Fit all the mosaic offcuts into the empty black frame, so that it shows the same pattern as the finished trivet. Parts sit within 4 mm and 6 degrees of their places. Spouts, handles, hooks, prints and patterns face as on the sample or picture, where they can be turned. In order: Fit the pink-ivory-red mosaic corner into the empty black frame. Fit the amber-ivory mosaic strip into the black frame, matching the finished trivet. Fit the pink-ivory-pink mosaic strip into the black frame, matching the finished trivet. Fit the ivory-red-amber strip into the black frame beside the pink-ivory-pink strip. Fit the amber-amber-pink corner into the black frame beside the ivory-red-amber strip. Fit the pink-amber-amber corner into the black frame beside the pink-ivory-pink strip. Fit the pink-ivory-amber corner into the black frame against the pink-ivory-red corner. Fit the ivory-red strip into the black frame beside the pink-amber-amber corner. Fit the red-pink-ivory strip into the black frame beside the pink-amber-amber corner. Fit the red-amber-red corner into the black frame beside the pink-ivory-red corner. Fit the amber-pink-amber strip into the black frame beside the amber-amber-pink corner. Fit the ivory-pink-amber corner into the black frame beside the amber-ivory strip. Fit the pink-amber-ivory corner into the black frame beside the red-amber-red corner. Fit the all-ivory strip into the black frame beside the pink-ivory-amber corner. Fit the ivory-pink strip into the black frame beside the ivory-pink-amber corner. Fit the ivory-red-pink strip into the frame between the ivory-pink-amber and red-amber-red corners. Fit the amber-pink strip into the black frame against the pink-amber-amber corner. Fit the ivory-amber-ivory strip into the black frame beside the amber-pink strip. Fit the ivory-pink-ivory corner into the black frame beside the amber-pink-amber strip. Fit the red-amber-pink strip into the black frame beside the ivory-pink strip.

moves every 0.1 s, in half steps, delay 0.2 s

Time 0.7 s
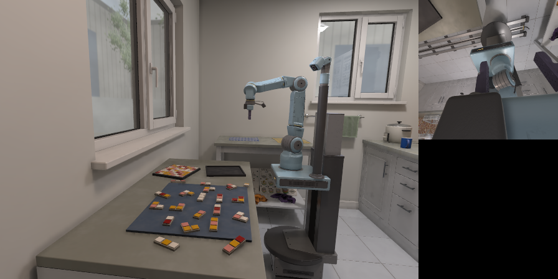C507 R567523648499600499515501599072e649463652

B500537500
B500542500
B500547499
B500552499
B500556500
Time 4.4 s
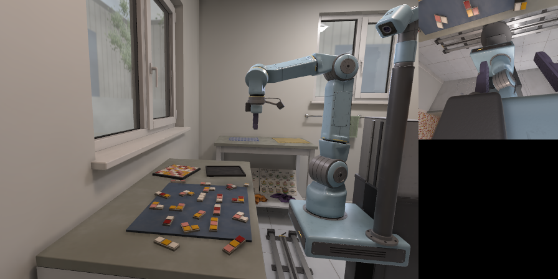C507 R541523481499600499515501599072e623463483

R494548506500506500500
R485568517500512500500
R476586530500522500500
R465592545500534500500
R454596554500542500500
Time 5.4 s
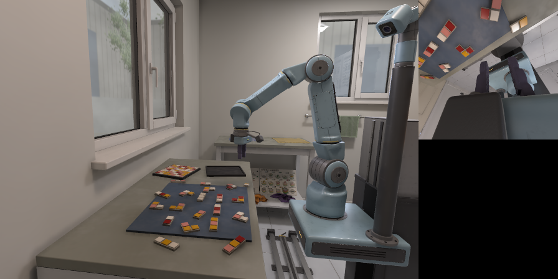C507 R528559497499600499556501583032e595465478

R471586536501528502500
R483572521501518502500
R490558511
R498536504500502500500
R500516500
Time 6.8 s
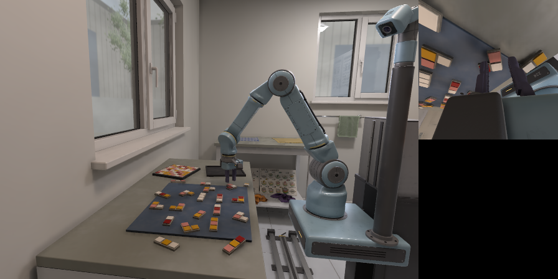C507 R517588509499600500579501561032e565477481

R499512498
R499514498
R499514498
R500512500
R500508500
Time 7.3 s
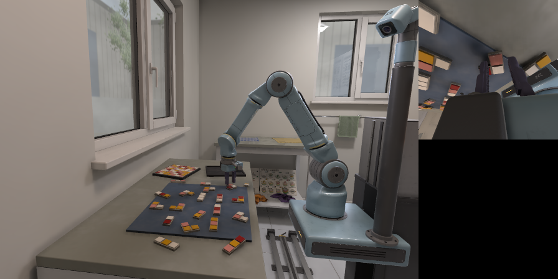C507 R517591509499600500579501561032e564478481

R500504500500500500487
R500502500
hold
hold
hold
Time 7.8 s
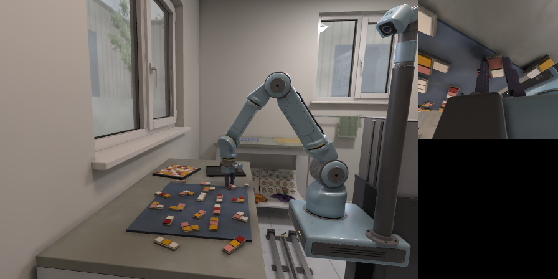C507 R517592509499600500579501561024e562479481

R500496500500500500494
R500490500
R502478503500502500500
R504466509500504500500
R510462529500508500500
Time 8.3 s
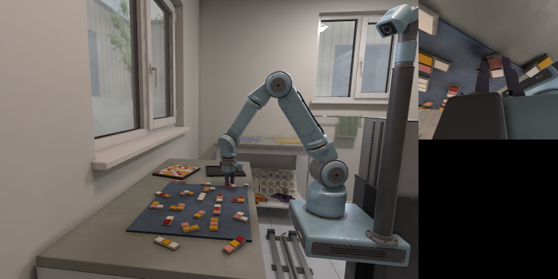C507 R517591509499600500579501561023e563478481

R517468548500514500500
R527480571500522500500
R534492588500528500500
R538498602500532500500
R539500604500532500500
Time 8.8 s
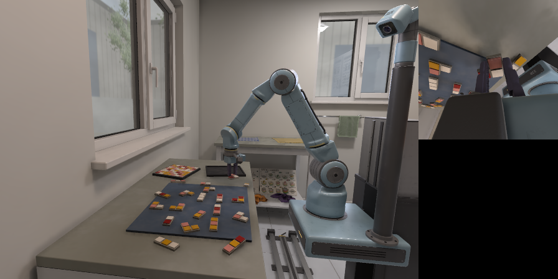C507 R522583522499600500587501549023e568475484

R540500605500534500500e486514545
R541500607500534500500e485518546
R540500601500532500500
R537500597500530500500
R529502581500524500500
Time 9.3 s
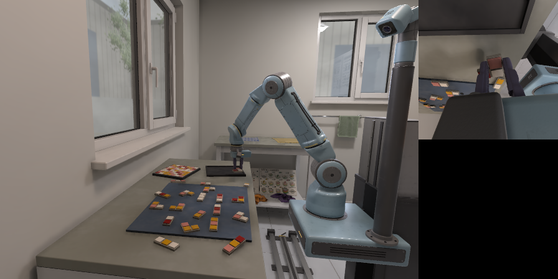C507 R532583550499600500598501521023e566478496

R522504560502518499500
R512512533502510499500
R504522514500506500500
R502522506
R501514502
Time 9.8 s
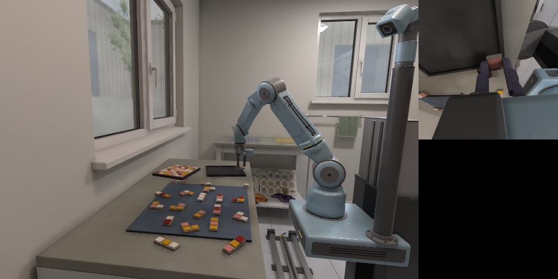C507 R538585567499600500600501503023e563483507

hold
R499502498
hold
hold
hold
hold
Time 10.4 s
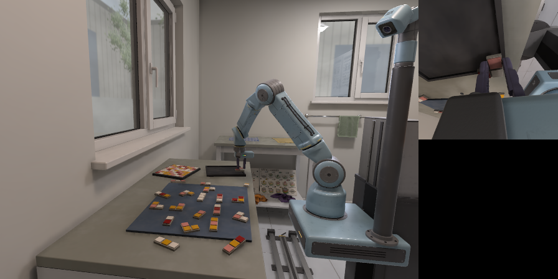C507 R538587567499600500600501502023e562485508

hold
R499504503
R499508503
R498512504
R498514504499500498500
R499516503
R500516500
R501512497
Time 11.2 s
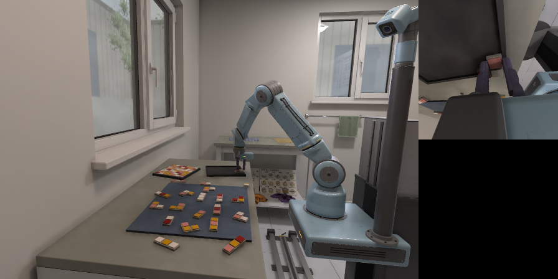C507 R538590568500600500600500502023e560486510

R501508497
hold
R502500499
hold
hold
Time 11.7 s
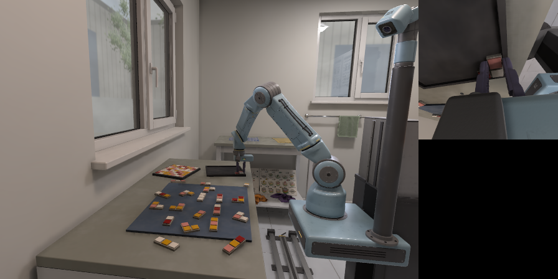C507 R538593568500600500600500502023e559487511

R500500500500500500510
R500500500500500500505
hold
hold
hold
hold
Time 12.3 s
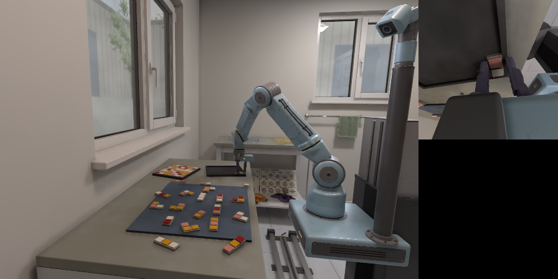C507 R538593568500600500600500502028e559487511

R500498500
R500494500
R499488498500502500503
R499478496
R499466491498502501500
R500464474496504501500
R500468452496508501500
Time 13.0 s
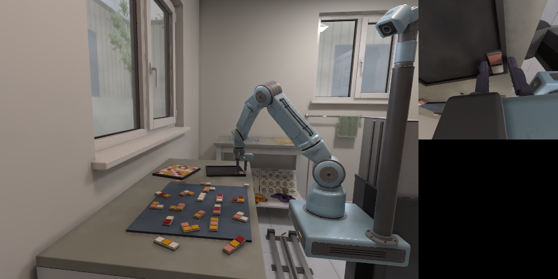C507 R538590567500600500600500501031e561486509

R500480426493514500500
R499492407489518502500
R498498398489520502500
R500498395488520503500
R499500396487520502500
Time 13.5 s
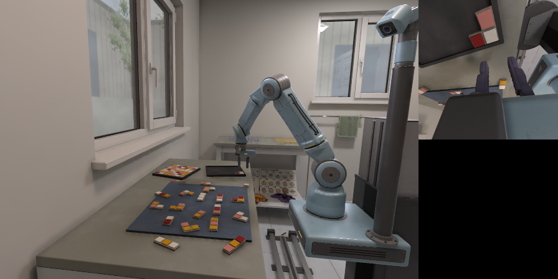C507 R538583552499600494600501492031e566479499

R499502403489518502500
R498508420492514503500
R501514440492510503500
R500524467494506502500
R499530484
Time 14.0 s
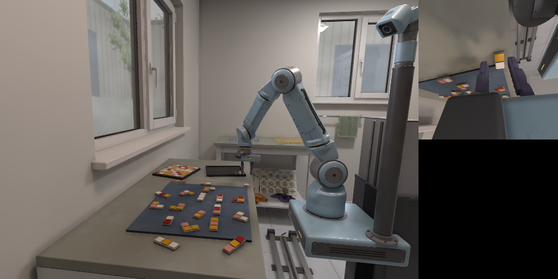C507 R538584526494599485597502474031e573473488

R500526493500502500500
R499516498
hold
hold
hold
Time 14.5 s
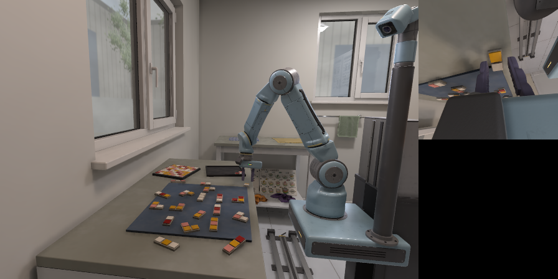C507 R538590521493598483596502471031e570475489

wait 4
R502504499
R501506497
R499510498498498501500
R499512498
R499514498
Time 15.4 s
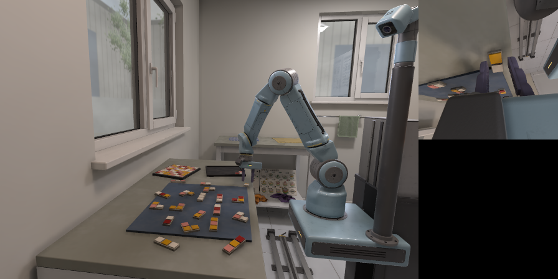C507 R538591520493598483596502471031e570475489

R498512497
hold
R500502500
R500502500501500502488
hold
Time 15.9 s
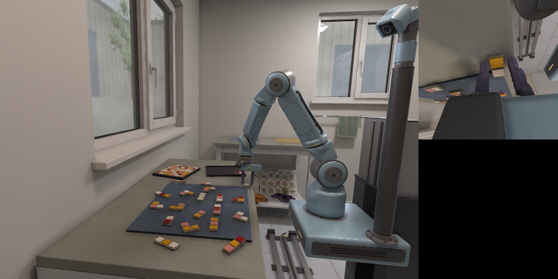C507 R538594520493598482596502472031e568477490

hold
hold
hold
R500500500500500500494
hold
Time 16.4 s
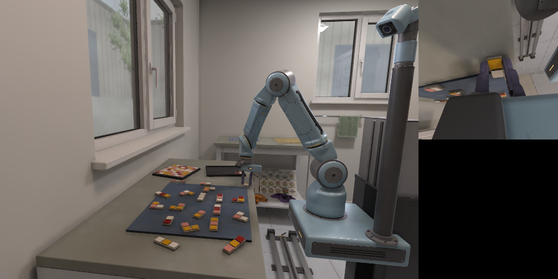C507 R538594520492598483596503472024e568476490

hold
R500496500
R501490502
R501476504
R500464512
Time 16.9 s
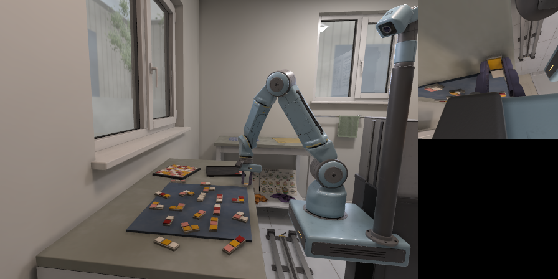C507 R538593520492598483596503472024e568476490

R501458531502496499500
R499460553503494498500
R499474579505492497500
R499486601508488497500
R501496614508486497500
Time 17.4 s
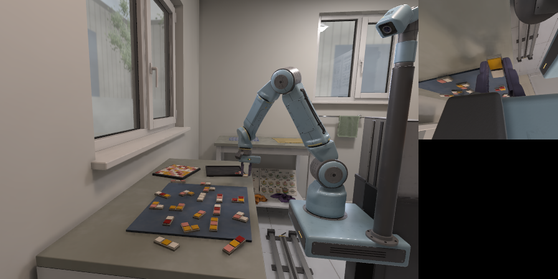C507 R538584529493599484597502475024e573474490

R501500619508486497500
R501502621508486497500e465536556
R501500619509486499500
R499500620509486499500
R499500620509488499500
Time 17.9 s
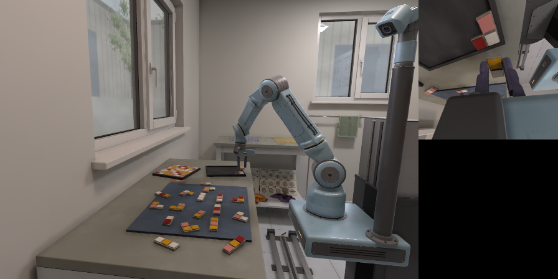C507 R538583560498600491599501488024e565481504

R498502614509488499500
R500502610510488501500
R501504590507490500500
R499508565506492498500
R498518537504496499500
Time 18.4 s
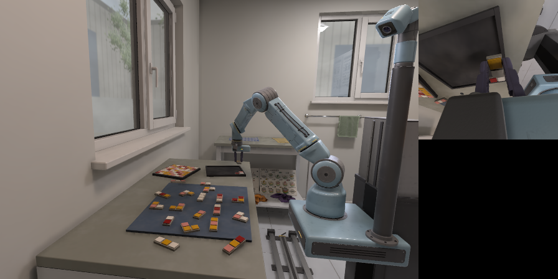C507 R537583591499600498600501500024e560493522

R499528517503498501500
R499524506
R500514500
R500506500
hold
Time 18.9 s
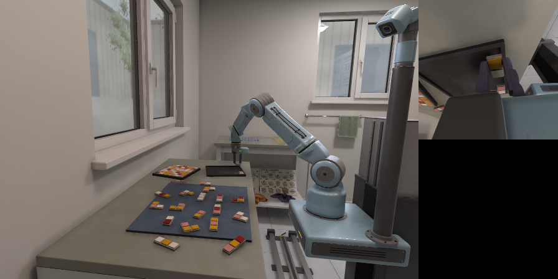C507 R537588598500600501600500503024e559499529

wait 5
R500502500
R498504501501500497500
R498508501502502496500
R498510501502502496500
R500512500
